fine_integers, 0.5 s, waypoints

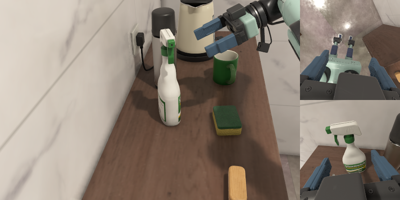R -64 -699 230, 83 -40 -38, -44 -90 0, 94. L 294 -45 257, 0 0 -100, 0 -100 0, 94. Camera 428 -178 564, -42 -70 -58, -83 55 -7
-6385,-69902,22990,23615,-5447,15857,9394,29386,-4522,25651,31414,3,5,9400

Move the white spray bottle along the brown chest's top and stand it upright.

done
